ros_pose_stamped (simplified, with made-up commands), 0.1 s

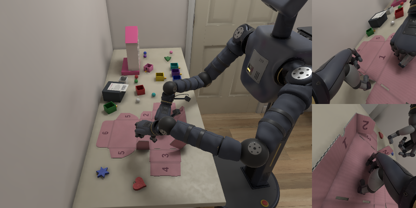R 540 -22 0, 16 -5 -99, 33 94 1, 30, tips 14 16 107, 16 78 107, 6 43 74, -10 40 66, -21 39 60. L 644 89 80, 8 -20 -98, -69 69 -20, 30, tips 16 -16 107, 16 -78 107, 6 -44 74, -10 -41 66, -22 -39 60. Base. Camera 699 831 849, -11 -78 -62, -99 16 -2
right_pose: {position: {x: 0.5403, y: -0.0222, z: -0.0003}, orientation: {x: 0.169, y: 0.982, z: -0.010, w: 0.083}}
right_gripper: {position: 0.0300}
right_thumb: {thumb_x: 0.0143, thumb_y: 0.0159, thumb_z: 0.1071}
right_index: {index_x: 0.0159, index_y: 0.0783, index_z: 0.1074}
right_middle: {middle_x: 0.0061, middle_y: 0.0433, middle_z: 0.0743}
right_ring: {ring_x: -0.0097, ring_y: 0.0405, ring_z: 0.0663}
right_little: {little_x: -0.0209, little_y: 0.0394, little_z: 0.0599}
left_pose: {position: {x: 0.6440, y: 0.0894, z: 0.0798}, orientation: {x: 0.376, y: -0.920, z: 0.109, w: 0.001}}
left_gripper: {position: 0.0304}
left_thumb: {thumb_x: 0.0158, thumb_y: -0.0156, thumb_z: 0.1071}
left_index: {index_x: 0.0159, index_y: -0.0781, index_z: 0.1073}
left_middle: {middle_x: 0.0060, middle_y: -0.0438, middle_z: 0.0743}
left_ring: {ring_x: -0.0097, ring_y: -0.0405, ring_z: 0.0663}
left_little: {little_x: -0.0216, little_y: -0.0394, little_z: 0.0599}
base: {forward: 0.0000, left: 0.0000, turn_left: 0.000}

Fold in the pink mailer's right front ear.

right_pose: {position: {x: 0.5388, y: -0.0251, z: -0.0065}, orientation: {x: 0.168, y: 0.983, z: -0.018, w: 0.077}}
right_gripper: {position: 0.0286}
right_thumb: {thumb_x: 0.0152, thumb_y: 0.0170, thumb_z: 0.1091}
right_index: {index_x: 0.0158, index_y: 0.0779, index_z: 0.1094}
right_middle: {middle_x: 0.0061, middle_y: 0.0433, middle_z: 0.0737}
right_ring: {ring_x: -0.0097, ring_y: 0.0407, ring_z: 0.0663}
right_little: {little_x: -0.0207, little_y: 0.0394, little_z: 0.0601}
left_pose: {position: {x: 0.6312, y: 0.0814, z: 0.0735}, orientation: {x: 0.312, y: -0.946, z: 0.087, w: -0.030}}
left_gripper: {position: 0.0302}
left_thumb: {thumb_x: 0.0159, thumb_y: -0.0156, thumb_z: 0.1071}
left_index: {index_x: 0.0158, index_y: -0.0784, index_z: 0.1074}
left_ring: {ring_x: -0.0097, ring_y: -0.0406, ring_z: 0.0663}
left_little: {little_x: -0.0214, little_y: -0.0394, little_z: 0.0600}
